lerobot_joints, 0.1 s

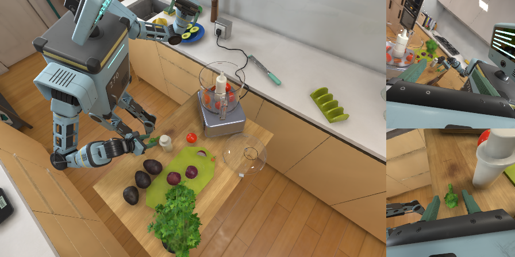R joints -1 38 18 135 -103 75 -38, 350 -269 928, 41 64 -65, 84 -54 1, 54. L joints 69 35 3 107 -59 88 0, 421 215 1299, 1 -99 -10, -92 -5 40, 110. Torso joints 464. Base. Camera 713 -628 1773, -17 48 -86, 97 25 -5
{"right_j1.pos": -1.0, "right_j2.pos": 38.3, "right_j3.pos": 18.1, "right_j4.pos": 134.9, "right_j5.pos": -102.7, "right_j6.pos": 74.9, "right_j7.pos": -37.9, "right_grip.pos": 49, "left_j1.pos": 68.8, "left_j2.pos": 35.0, "left_j3.pos": 3.2, "left_j4.pos": 107.5, "left_j5.pos": -58.7, "left_j6.pos": 87.6, "left_j7.pos": -0.1, "left_grip.pos": 100, "t1.pos": 464.1, "forward.pos": 0.0, "left.pos": 0.0, "turn_left.pos": 0.0}

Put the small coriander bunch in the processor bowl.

{"right_j1.pos": -0.6, "right_j2.pos": 38.0, "right_j3.pos": 16.8, "right_j4.pos": 134.5, "right_j5.pos": -103.8, "right_j6.pos": 74.4, "right_j7.pos": -38.0, "right_grip.pos": 46, "left_j1.pos": 68.8, "left_j2.pos": 34.9, "left_j3.pos": 3.3, "left_j4.pos": 107.4, "left_j5.pos": -58.7, "left_j6.pos": 87.6, "left_j7.pos": -0.1, "left_grip.pos": 100, "t1.pos": 464.1, "forward.pos": 0.0, "left.pos": -0.1, "turn_left.pos": 0.0}
